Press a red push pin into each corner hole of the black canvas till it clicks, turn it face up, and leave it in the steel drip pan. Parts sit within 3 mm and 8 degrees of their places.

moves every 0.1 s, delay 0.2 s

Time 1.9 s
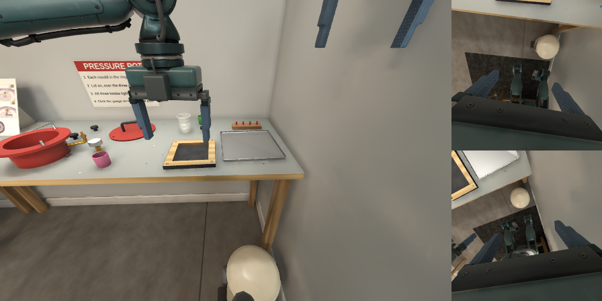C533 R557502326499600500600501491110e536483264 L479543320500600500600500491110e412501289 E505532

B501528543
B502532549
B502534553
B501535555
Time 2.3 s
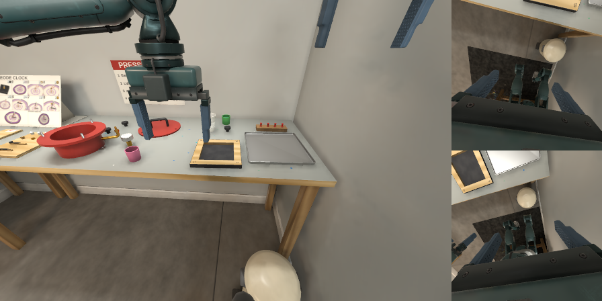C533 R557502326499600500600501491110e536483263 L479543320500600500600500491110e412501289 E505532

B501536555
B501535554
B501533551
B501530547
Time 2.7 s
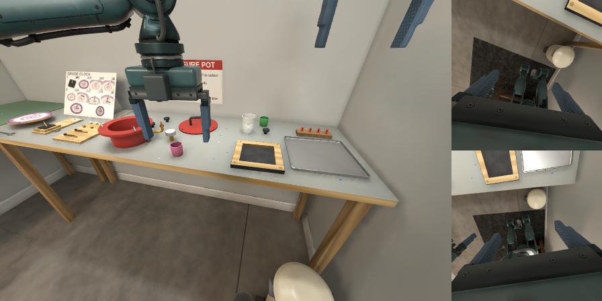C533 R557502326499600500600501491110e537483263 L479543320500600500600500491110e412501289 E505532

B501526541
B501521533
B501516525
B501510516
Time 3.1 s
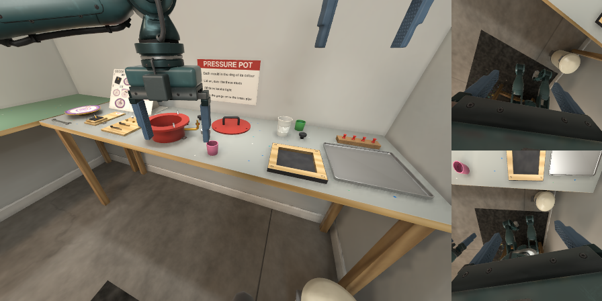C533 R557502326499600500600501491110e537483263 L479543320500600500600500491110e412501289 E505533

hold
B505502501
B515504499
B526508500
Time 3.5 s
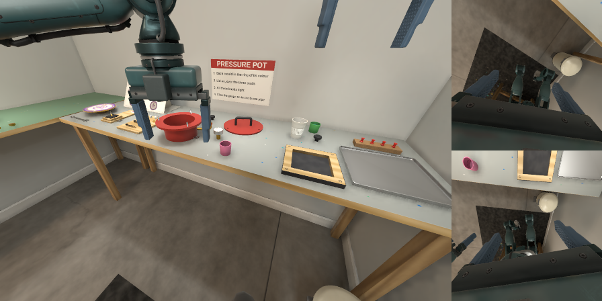C533 R557502326499600500600501491110e536483264 L479543321500600500600500491110e412501289 E505532

B537511500
B546513501
B553515501
B558517501
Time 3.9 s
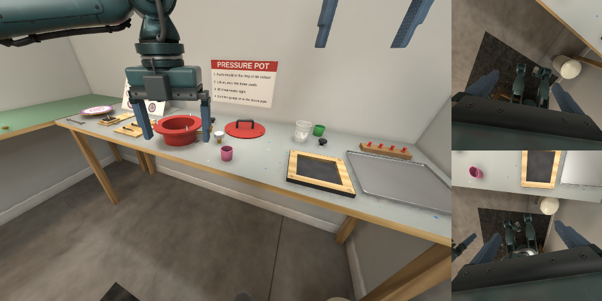C533 R557502326499600501600501491110e537483261 L479543321500600500600500491110e413501286 E505532

B562518500
B564519500
B565519501
B563518501
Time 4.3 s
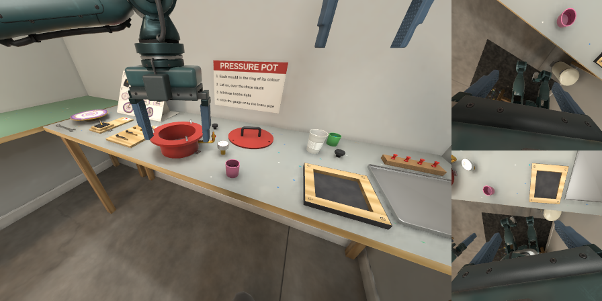C533 R557502326499600500600501491110e536483263 L479543320500600500600500491110e412501289 E505532

B559517501
B553515500
B545513500
B537510500
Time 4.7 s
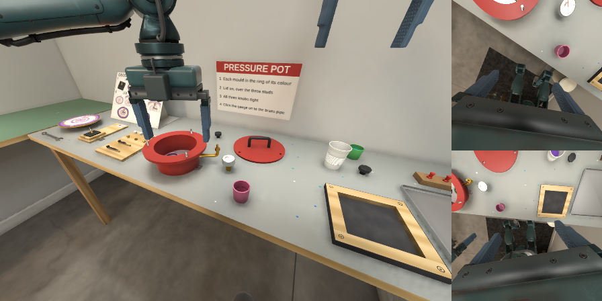C533 R557502326499600500600501491110e537483263 L479543320500600500600500491110e412501288 E505533

B527508501
B516505500
B508501500
B511497503
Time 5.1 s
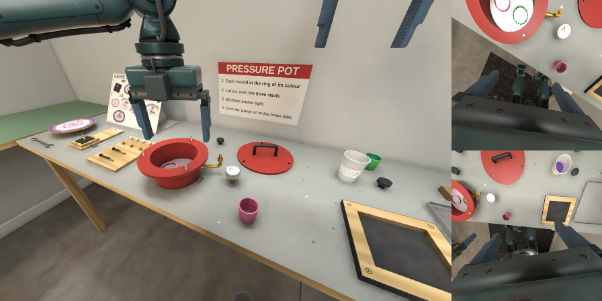C533 R557502326499600500600501491110e537483262 L479543320500600500600500491110e412501287 E505533

B524492507
B538488510
B547485511
B546486512
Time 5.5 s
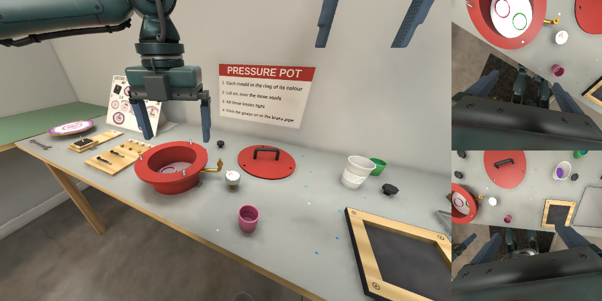C533 R557502326499600501600501491110e537483264 L479543321500600500600500491110e412501289 E505532

B538488510
B524493506
hold
hold
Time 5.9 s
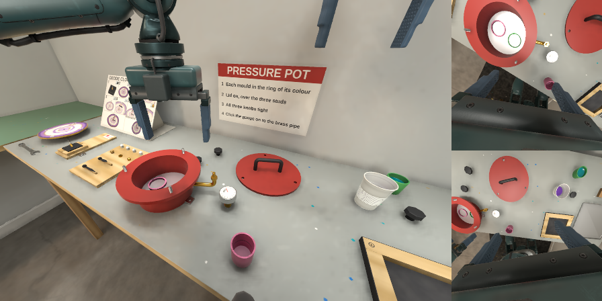C533 R557503326499600500600501491110e536483261 L479543320500600500600500491110e412501287 E505533

hold
hold
hold
hold
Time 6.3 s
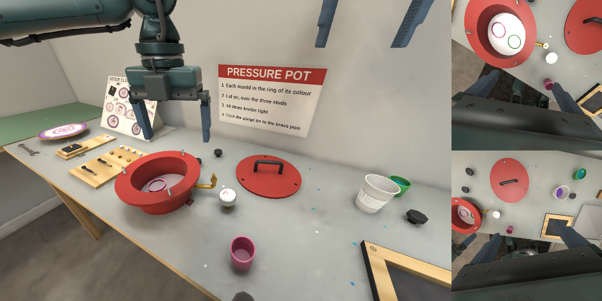C533 R557502326499600500600501491110e537483264 L479543320500600500600500491110e412501289 E505532

hold
R500499500 L500499500
R500494500e500494500 L500494500e500494500
R500486500e500485500 L500485500e500485500
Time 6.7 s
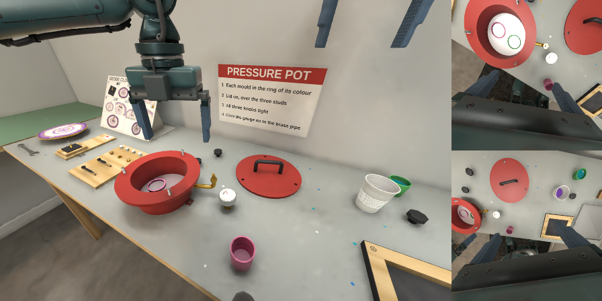C533 R557502326499600500600501491110e537483263 L479543320500600500600500491110e412501289 E505532

R500478500e501479500 L500478500e500479500
R500473500e504478501 L500474500e501477500
R500475500e504478501 L500475500e501478500
R500478500e502478500 L500478500e501479500
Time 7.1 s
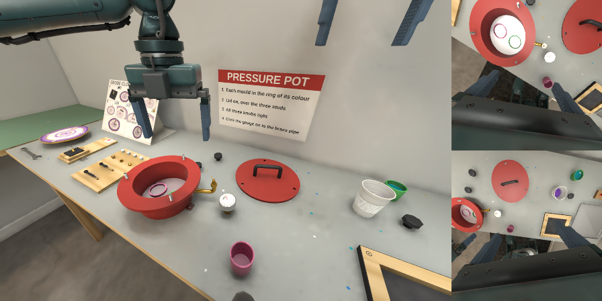C533 R557501326499600500600501491110e538483264 L479542321500600500600500491110e412500289 E505532

R500480500e500479500 L500480500e500479500
R500480500e499480500 L500480500e500479500
R500481500e499480500 L500480500e500480500
R500484500e496481499 L500484500e499481501
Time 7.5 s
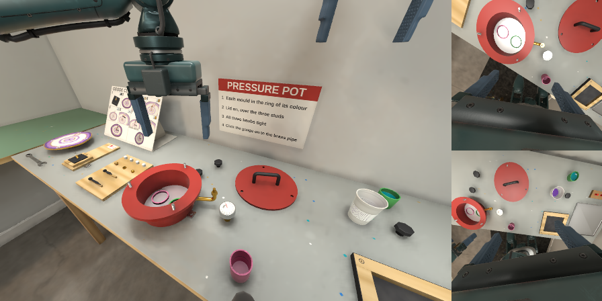C533 R557501326499600500600501491110e538483264 L479541321500600500600500491110e413500288 E505532

R500491500e495485499 L500492500e498487501
hold
hold
hold
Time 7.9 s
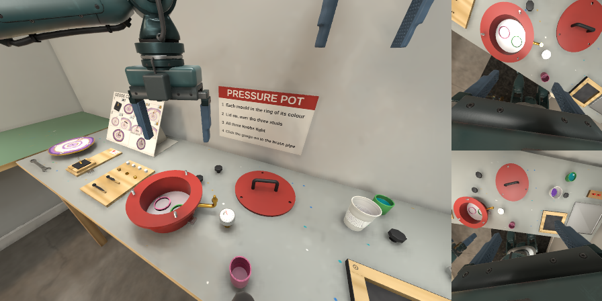C533 R557503326499600500600501491110e537483264 L479544320500600500600500491110e412501289 E505532

hold
hold
hold
hold
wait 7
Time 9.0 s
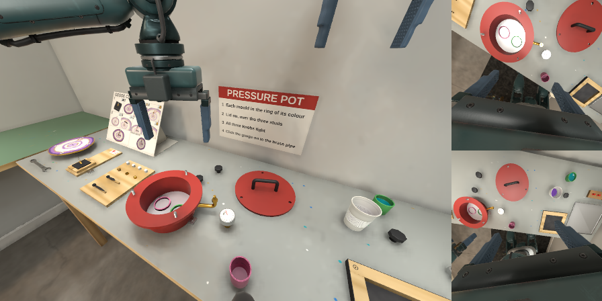C533 R557502326499600500600501491110e537483263 L479543320500600500600500491110e412501289 E505532

hold
R501500500
R502501500500501500500
R504502500499503500500
R507504500499505499500
R510505500498506499500
R512507499498508499500
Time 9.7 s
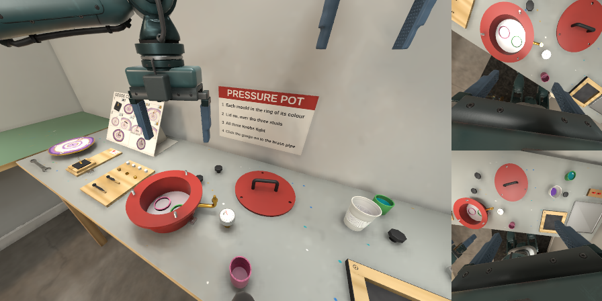C533 R558503326500600499599500487110e537483264 L479543320500600500600500491110e412501289 E505532

R515508499497510499500
R517510499497512498500
R519511498496514498500
R521511496496515497500e501507511
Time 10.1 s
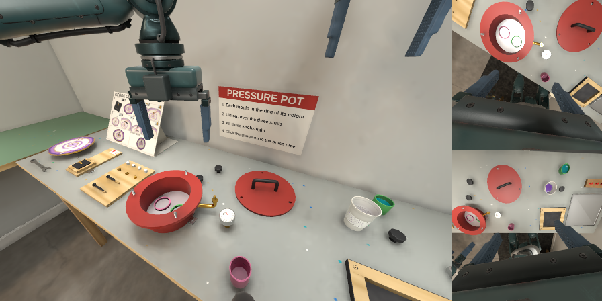C533 R564507326501600495596498473110e538484266 L479543320500600500600500491110e412501289 E505532

R524512495496517497500e501508512
R525513494495518496500e502508512
R527514492495520496500e503508512
R528515490495522495500e502509513
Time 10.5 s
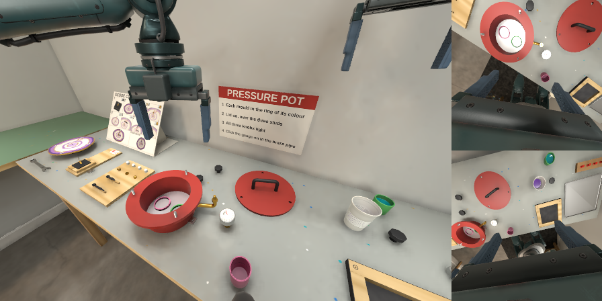C533 R574512324503599488586491450110e539487271 L479543320500600500600500491110e412501289 E505532

R529515488494523494500e503510514
R529514486494524493500e503511514
R529513484494525492500e503512514
R500500500500500500500
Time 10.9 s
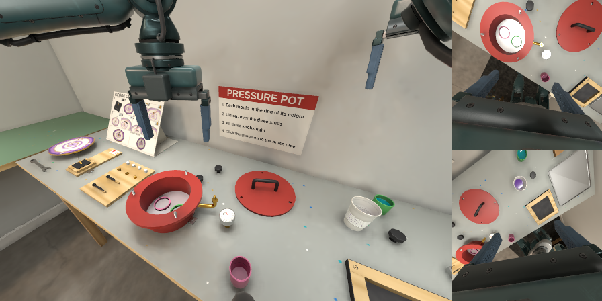C533 R587518319505598479564480426110e540492277 L479543320500600500600500491110e412501289 E505532

hold
hold
hold
hold
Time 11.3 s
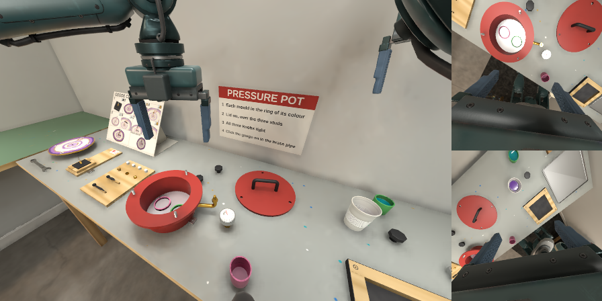C533 R587518319505598479564480425110e540492277 L479543320500600500600500491110e412501289 E505532

R502501499500500500460
R516506494500504500500
R531511489500508500500
R539514487500510500500
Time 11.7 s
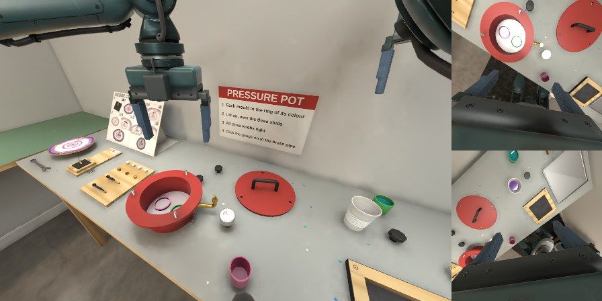C533 R590519318505598479562480424095e541492277 L479543320500600500600500491110e412501289 E505532

R539514486500510500500e521498504
R538514486500510500500e522497503
R538514486500510500500e523499504
R538515486500511499500e524501506
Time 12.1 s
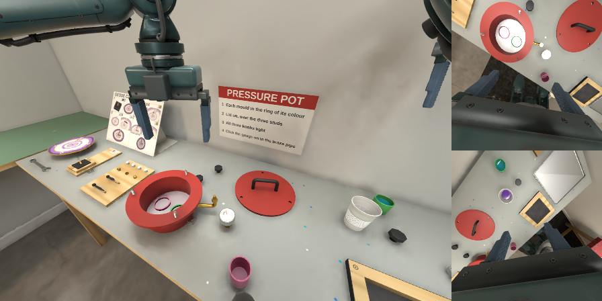C533 R606525312501598478550481416070e549491279 L479543320500600500600500491110e412501289 E505533

R538516486501510499460e524502505
R536519485503509500460e521500502
R533524484507508500460e517498499
R530529483512507499466e511495494
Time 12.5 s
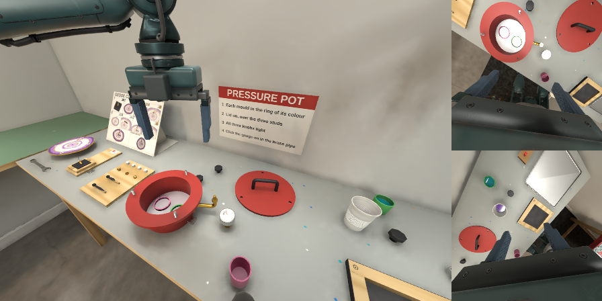C533 R622532306498598480537482409060e560491281 L479543320500600500600500491110e412501289 E505533

R528532482515506499500e510492491
R527533482516505499500e513491489
R527535482516504499500e516491488
R526535482517504499500e521491486
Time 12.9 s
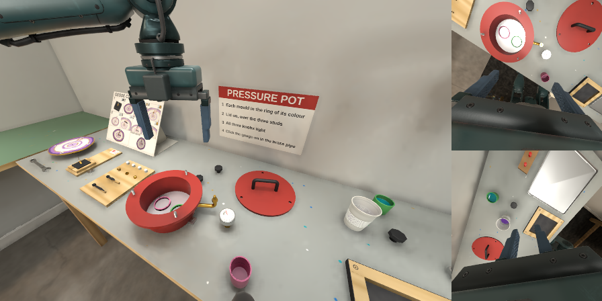C533 R635546299497600501527502404026e565488277 L479543320500600500600500491110e412501289 E505532

R525534481517505499500e526491484
R525534481516505500500e531492481
R524532483515505500500e534494479
R515520490509503499500
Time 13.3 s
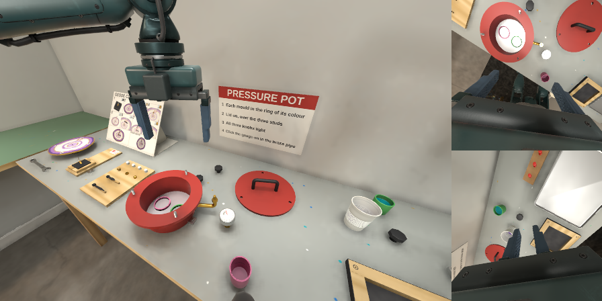C533 R646561291499597526521525406026e576485270 L479543320500600500600500491110e412501289 E505532

R505506496503501499500
hold
hold
R501500500
